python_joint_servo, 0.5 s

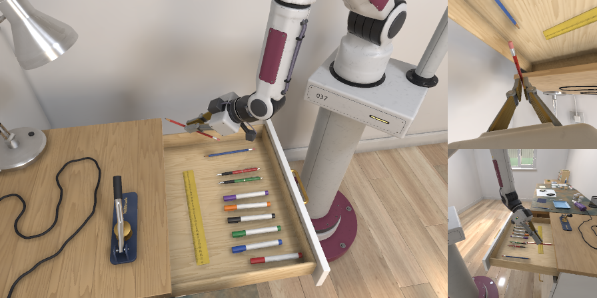R joints 15 47 124 74 -49 -29, 444 -318 148, 12 -78 -62, 91 33 -24, 6. Camera 971 168 804, -56 -39 -73, -58 81 1
arm.servo_j([0.257, 0.822, 2.161, 1.290, -0.850, -0.512])
arm.gripper.move(0.006)

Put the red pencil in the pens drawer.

arm.servo_j([0.305, 0.793, 2.459, 0.631, -0.746, -0.103])
arm.gripper.move(0.000)
